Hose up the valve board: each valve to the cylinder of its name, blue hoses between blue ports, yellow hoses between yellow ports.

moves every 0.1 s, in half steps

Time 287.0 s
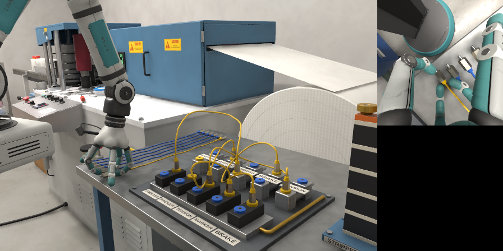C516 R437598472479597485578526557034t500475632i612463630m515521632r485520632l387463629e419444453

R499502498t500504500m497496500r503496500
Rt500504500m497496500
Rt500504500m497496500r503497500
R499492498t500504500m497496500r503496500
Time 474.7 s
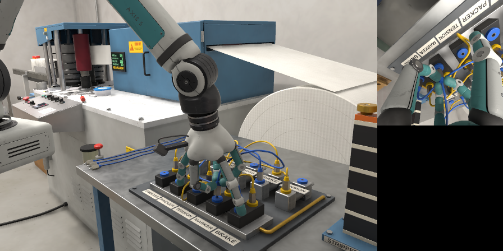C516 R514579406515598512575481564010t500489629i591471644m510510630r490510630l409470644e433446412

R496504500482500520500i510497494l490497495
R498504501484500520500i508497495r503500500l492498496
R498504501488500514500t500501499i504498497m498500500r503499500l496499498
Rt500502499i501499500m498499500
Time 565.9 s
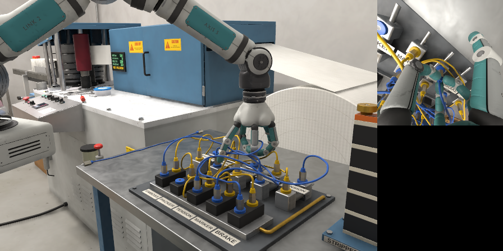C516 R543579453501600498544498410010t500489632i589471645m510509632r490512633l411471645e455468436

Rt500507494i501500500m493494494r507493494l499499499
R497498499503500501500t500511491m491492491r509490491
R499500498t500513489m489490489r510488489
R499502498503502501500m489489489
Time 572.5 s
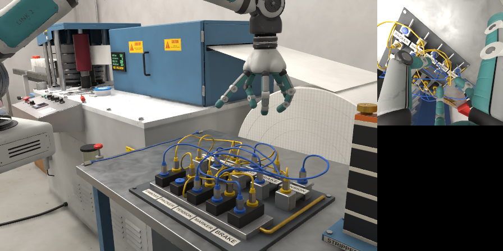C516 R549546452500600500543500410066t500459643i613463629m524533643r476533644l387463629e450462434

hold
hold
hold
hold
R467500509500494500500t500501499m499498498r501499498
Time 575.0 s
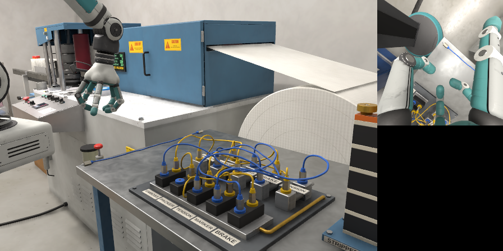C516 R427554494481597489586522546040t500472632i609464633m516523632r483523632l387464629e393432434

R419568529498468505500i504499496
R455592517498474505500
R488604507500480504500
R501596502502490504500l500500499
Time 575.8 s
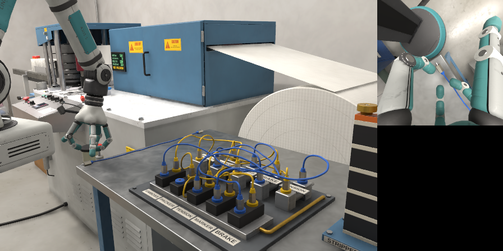C516 R415587499480597483573526563040t500472632i609465632m516523632r483523632l388464629e403441460

Rl500500501
Rl500500501
hold
hold
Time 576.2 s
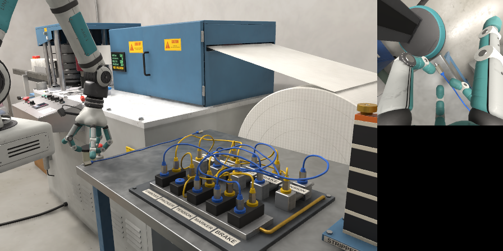C516 R416588499480597483573526563040t500472632i609465632m516523632r483523632l388464630e403442460

hold
R503498497
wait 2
R501500497
hold
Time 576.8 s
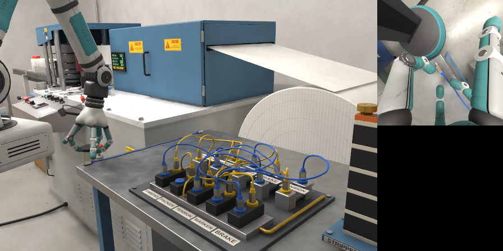C516 R416588499480597483573526563040t500472632i609465632m516523632r483523632l388464630e404442460

hold
R498520490500502500500
R495540483500504500500
R496538486500504500500
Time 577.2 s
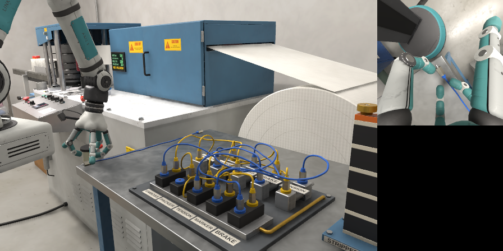C516 R415593497480597483574526562040t500472632i609465632m516523632r483523632l388464630e405444463

R500526496
R501516497
R499508498t500502500m499499500r501499500
R499502498t500505500m498496500r503496500
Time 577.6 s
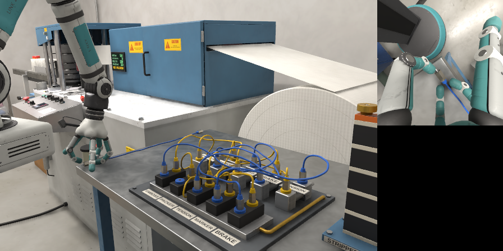C516 R415597496480597484575526561040t500472632i609465632m516523632r483523632l388464630e407446466

R501502497
Rt500504500m498496500r503496500
Rt500504500m497497500r503496500
R499500498t500504500m497497500r503496500
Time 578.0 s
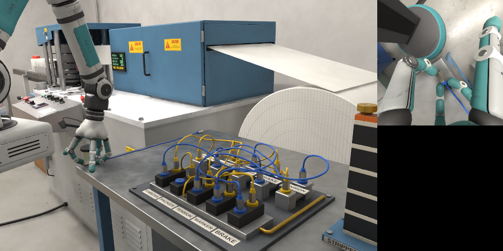C516 R415598496480597483575526561029t500478632i609465632m514519632r487518633l388464630e407446466

R499498498t500504500m497497500r503496500
R501492497t500504500m497496500r503496500
R501482497t500504500m497496500r503496500
R499466498t500504500m500501500r500500499
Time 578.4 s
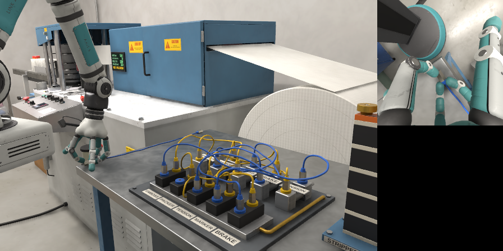C516 R415596496480597484575526561021t500482633i609465632m512516633r489515634l388464630e407445465

R499456498t500501498i503499497m499499498r502498498
R501456497t500503497i501500499m497497497r503497497l502500501
R501464497t500503496i497501502m496495496r504495496l505501505
R501480497i495502504l508502506
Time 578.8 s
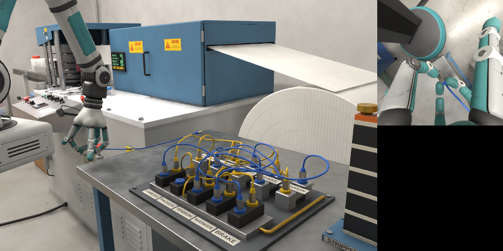C516 R415587496480597484575526561021t500483632i608465634m512516633r489514633l391465633e403441458

Ri494502504l507502505
Ri497501502r505497497l506502505
R499498498i499500501l506502504
Rm495497497l506502504
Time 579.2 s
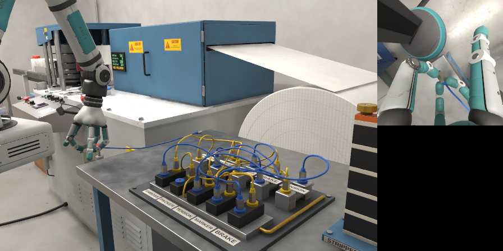C516 R415587497480597484575526561020t500483632i598468641m512515632r489514633l398467639e403440458

hold
R501494497l505502503
R507472497t500504497i501500499m494497496r505497496l505502503
R514448496
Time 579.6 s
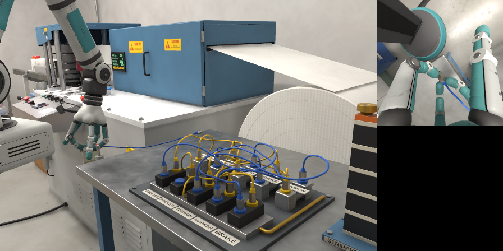C516 R416584497480597483575526561020t500483632i599468640m512515633r489514633l405469643e402439456

R517426495l503501502
R519412494i502499499r506497496l502501501
R522406495
R524406496
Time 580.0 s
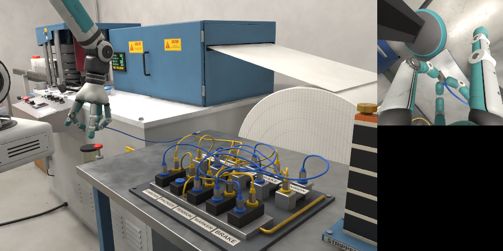C516 R420566496480597484575526561020t500483631i598468641m512515633r489514633l408470644e396434443

R524406494
R525408492t500504498l501500500
R532412484499498498500
R541422474501498497500
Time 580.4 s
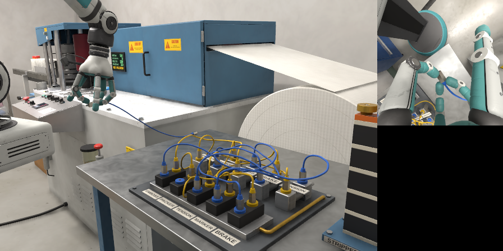C516 R426546494481597484575525562020t500483632i600468640m512515633r489514633l409471645e391431432

R554442458504500494500m493497496l502500501
R566464444507500491500
R569484437510500487500
R569496432513500484500
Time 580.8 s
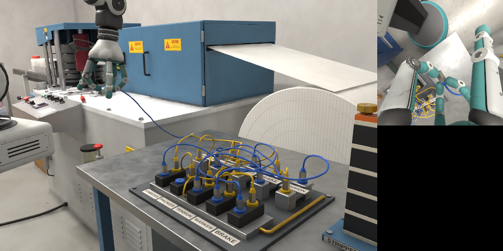C516 R440537483487599490576517563020t500483632i600468640m512515633r489514633l411471645e385430423

R567502433514500481500
R569502432513498479500
R569502432515498479500
R569504432517500478500r507498496
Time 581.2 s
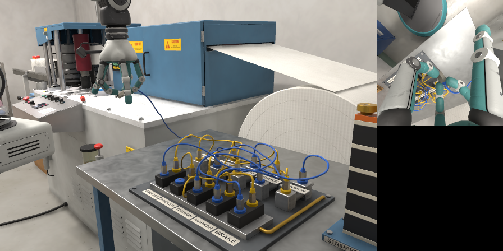C516 R455537469501600501576498564020t500483632i600468640m512515633r489514633l411471645e378431418

R569504432517500478500
R569502432517500478500
R569504432516500476500
R569504432516500476500
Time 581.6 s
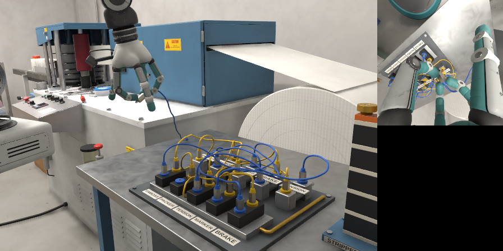C516 R471538454517597515574477563020t500483632i600468640m512515633r489514633l411471645e374431418

R569504432517500478500
R570506434517500478500m492497495r508498496
R570514434515500479500
R565528438516500480500
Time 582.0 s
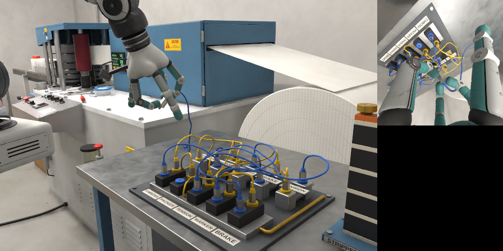C516 R487539440532591527569458559020t500483632i600468640m512516633r489514633l411471645e379430422

R550554453515500483500
R534576468513502484500
R516582482509502485500
R503578492506500489500
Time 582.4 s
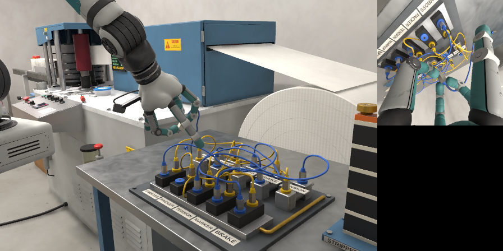C516 R495554432542583536563444554020t500483632i600468640m512516633r489514633l411471645e396431420

R497562499504500494500
R498542501
R498522501t500503498m491496494
hold
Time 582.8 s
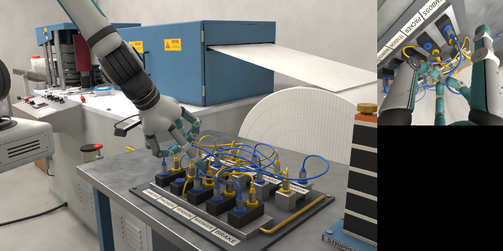C516 R495564432544581538562442553020t500483632i600468640m512516633r489514633l411471645e405433418

hold
hold
Rm491497495r508498496
hold
R499500503
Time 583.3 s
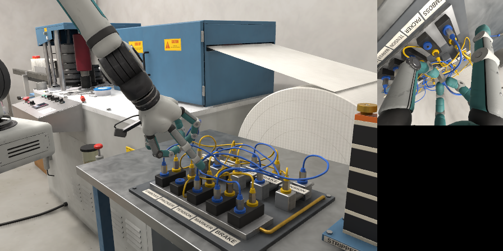C516 R495564432544581537562442553020t500483632i600468640m512516632r489515633l411471645e405433418

hold
R499500503502500499500
hold
hold
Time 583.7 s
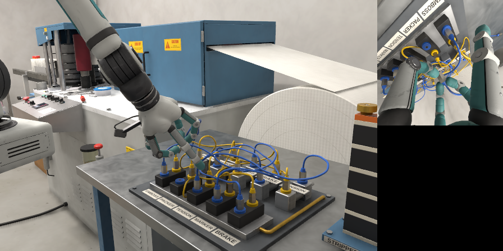C516 R495564433545581538562441552020t500483632i600468640m512516632r489515633l411471645e405433418

R499518498m492498496
R501538497
R501554497
R501560497
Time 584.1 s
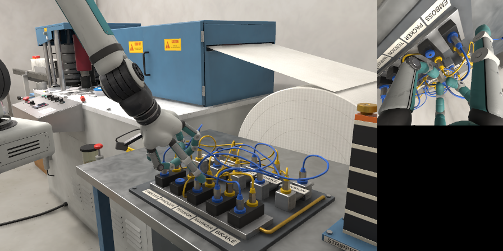C516 R495573432545581538562441552020t500483632i600468640m512516632r489515633l411471645e413435417

R499550498
R498536501499502498500
R498522501
R497514499
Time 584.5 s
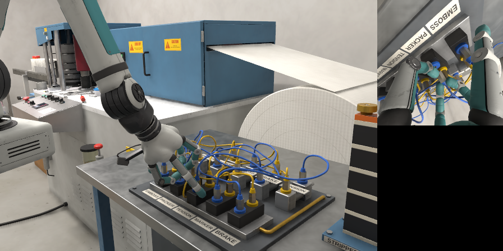C516 R495581432545581538562441552020t500483632i600468640m512516632r489515633l411471645e422439416

R497508497
R497506497t500502498r507498497
R497504497
R495504498
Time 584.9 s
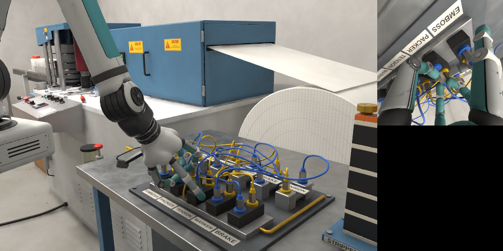C516 R495582432546581538562441552021t500484631i600468640m511517633r489515633l411471645e423440415

Rm493497496
R495504498
R494504496r508497496
Rt500501500
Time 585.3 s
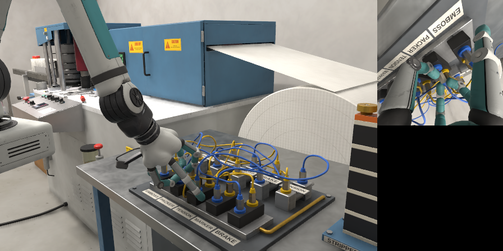C516 R495582431546580538561441552022t500485630i600468640m511518633r489516634l411471645e423440415

R491502495t500502499m497494497r504494496
R490502496
R492502497499500503500m497493496
R492502497r504494495
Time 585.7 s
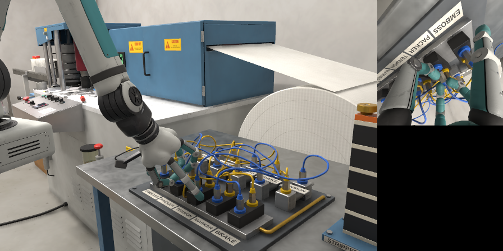C516 R494582431545581538562441552021t500486630i600468640m512518633r489516634l411471645e422439415

hold
hold
R500498500500500500500
hold
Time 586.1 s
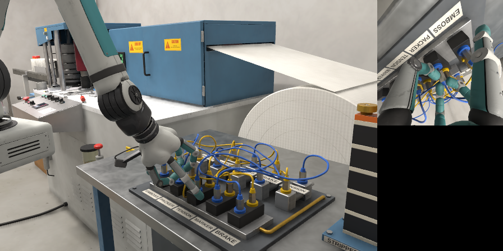C516 R494581431546581538562441552017t500486630i600468640m512515632r489513632l411471645e422439415

Rr504496497
R497502499
hold
hold
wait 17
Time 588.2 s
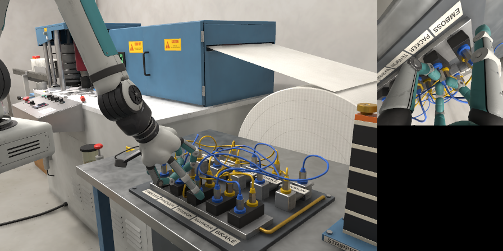C516 R494581431546581538562441552017t500486630i600468640m512515632r489513632l411471645e422439415

R494506500499500503500t500501499m496496497r504496497l499500499
R489508500496498506500t500503498m494494496r506495496
R488508498493498509500t500504497r506494495
R490506498492500512500t500503498m494493495
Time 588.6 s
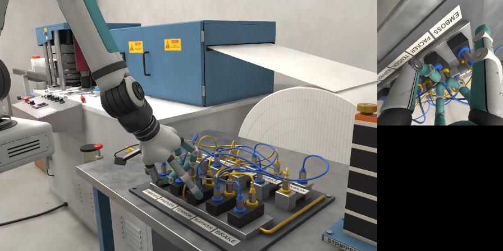C516 R493581431542583536564445554016t500489627i600468640m512515632r489514632l411471645e421439416

R491506499489500515500t500501499
R496504500486500519500
R498502501484500520500m495495497l501500501
R503498503484500518500t500502500m496496498r505495497
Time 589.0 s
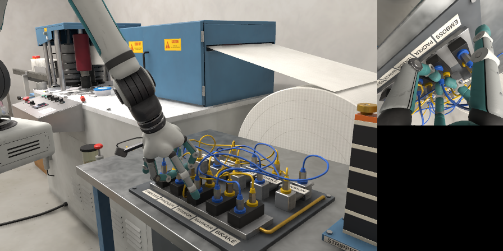C516 R492581431531591527570459559012t500488628i600468640m510511629r490511630l410471645e419438418

R504496505485500517500
R503496503485500517500t500503499
R501494502484500518500t500504498m495496497r506495496
R500494500482500520500
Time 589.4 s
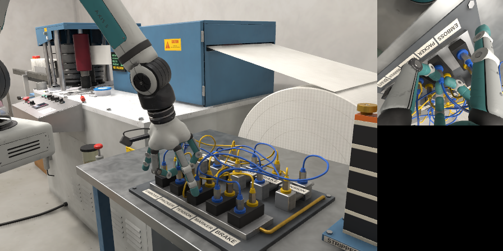C516 R493580431518597516574476563011t500488629i600468640m510511631r491510631l411471646e420438421

R500494500482500520500t500505497m495495496
R499496498482500520500r505495495
R499496498482500520500m495495496r505494495
R499498498486500514500t500506496
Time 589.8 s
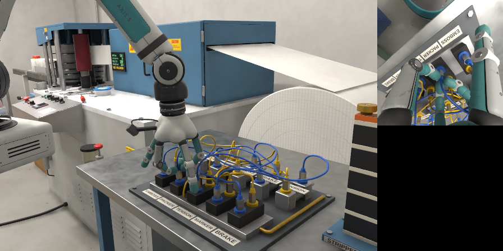C516 R493580430503600503576496565010t500487631i600468640m509511631r492510631l411471646e424440424

R499500498494500507500
R497500499m495495496
hold
hold
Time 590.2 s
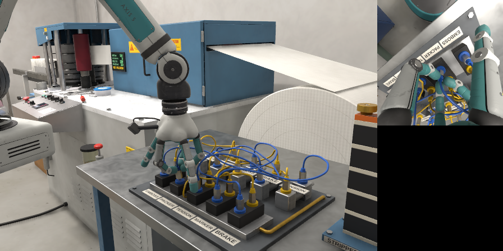C516 R492580430501600501576498565010t500487631i600468640m509511631r492510631l411471646e425440424

hold
hold
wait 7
R500502500497500508500
R502506499494500516500
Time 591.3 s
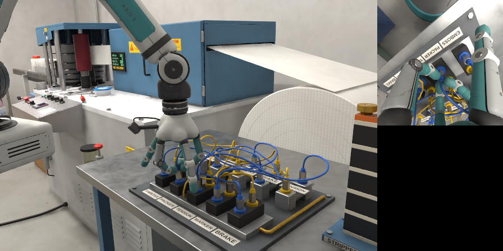C516 R492580430499600501576500565010t500487631i600468640m509511631r492510631l411471646e426441425

R502508499
R500508500
R498508501
R498510501
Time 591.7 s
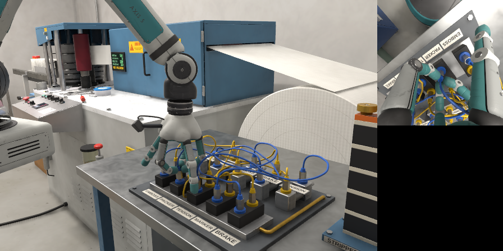C516 R493580430494600499576505565010t500487631i600468640m509511631r491510631l411471646e428442425

R497510499
R499510498
hold
hold
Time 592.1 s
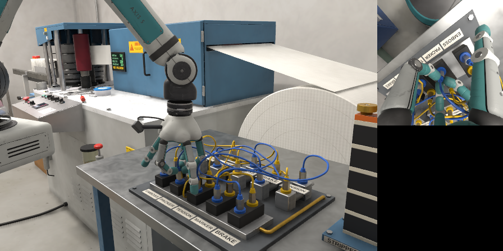C516 R493581430495600499576505565011t500488630i600468640m509511631r491510631l411471646e428442425

hold
hold
hold
hold
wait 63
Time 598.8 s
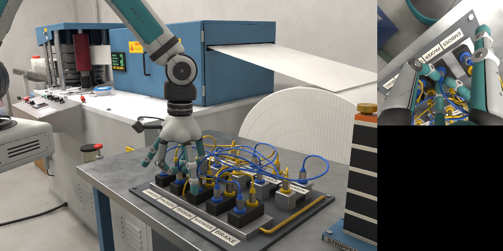C516 R493581430495600499576505565011t500488630i600468640m509512631r491510631l411471646e428442425

hold
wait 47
R498506501500500496500
R498506501502500490500t500511493m492490492r508490492l498500499
R497508499502500490500t500514490m490488489r510488488
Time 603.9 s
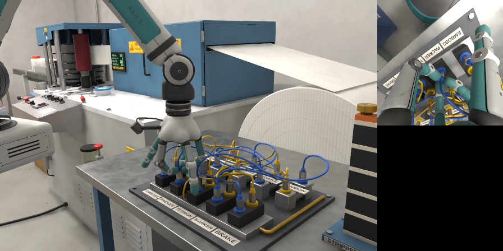C516 R493581430498600500576502565011t500488629i600468640m509512631r491510632l411471645e427442425

R497510499r511487488l499500499
R496514500m490487488r511487487
R496516500l501500500
R496518500
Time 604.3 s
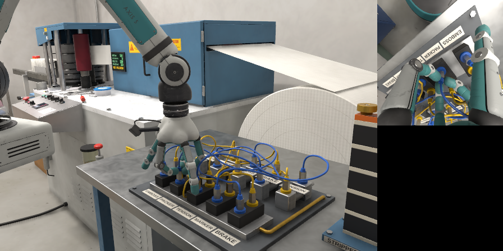C516 R493581430501600500576499565011t500489629i600468640m509512632r490510633l410471645e426441425

R496520500
R496518500
R495516498
hold
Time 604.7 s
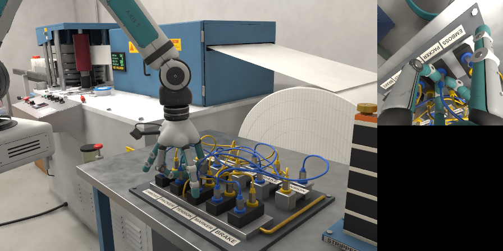C516 R493583430501600500576499565011t500489629i600468640m510512632r490510633l411471645e428442425

hold
hold
hold
hold
hold
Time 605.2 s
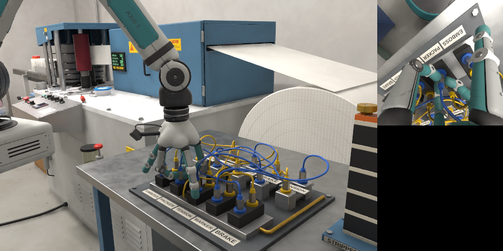C516 R493584430501600500576500565011t500490629i600468640m509512632r489509632l411471645e428442425

hold
hold
hold
hold
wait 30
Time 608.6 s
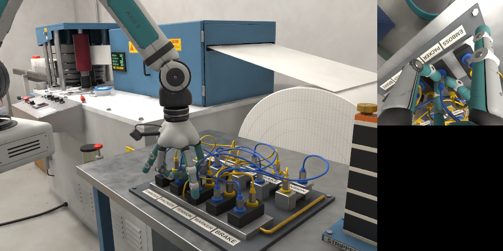C516 R493584430501600500576500565010t500490629i600468640m509512632r489509632l411471645e428442425

hold
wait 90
R493506499t500511491m490487489r513489488
Rt500510492m491488490r512490489
R492508497t500509493m491489490r512491490
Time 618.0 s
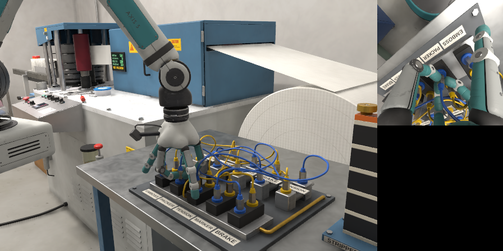C516 R493584430501600500576499565010t500490629i600468640m509512632r488509632l411471645e428442425

Rt500509494m492489491r510491491
R493506499t500505496i503499498m494492493r508494493l494498497
R496504500t500498501i509497493m498498498r504500498l484495491
R496502500t500493503m501502500r500504500l481494489
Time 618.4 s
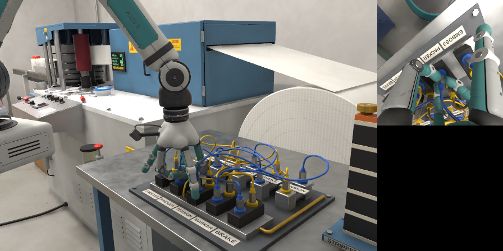C516 R493584430501600500576500565011t500490629i602467638m510512632r488509632l406469642e428442425

R496500500t500492504r500505500l483495488
R496492500t500492504i504499496m501503501r500506501l490497492
R498482501t500497502i504499496r501505501l496499496
R500478500l496499496
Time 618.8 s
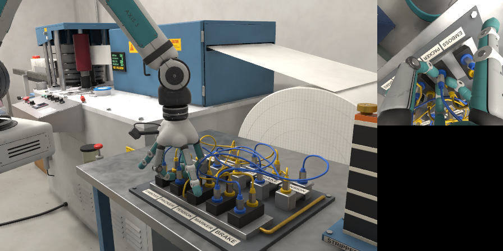C516 R492582430500600500576500565021t500481633i607465634m511515633r488514633l390464632e427442425

R500478500t500502500i505498495m499499500r502499500l497499497
Rt500506499m497496500r503496499
R500496500
Rt500505500m497496500r503495500
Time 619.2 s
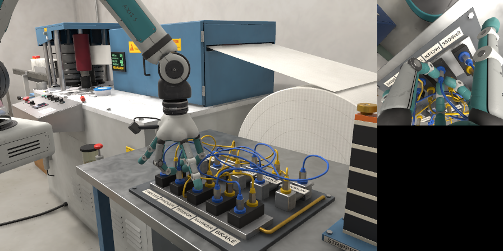C516 R492580430500600500576500565014t500486633i608465633m509512633r491513633l387463629e425441425

R500498500t500505500m500501500r499500500
Rt500505500r499501500
Rt500503498m498497498r502498498l501500501
Rt500502497i503499498m496495497r504496497l504501503
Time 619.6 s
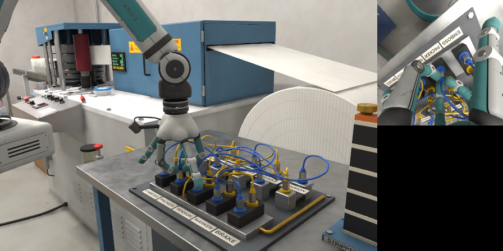C516 R493579430500600500576500565011t500490633i608465633m509513633r490513633l387463629e425441425

Ri502500499l505501504
Ri501500499l505502504
Rt500503498i499501501r504496498l504501504
Ri498500501r504496497l504501503
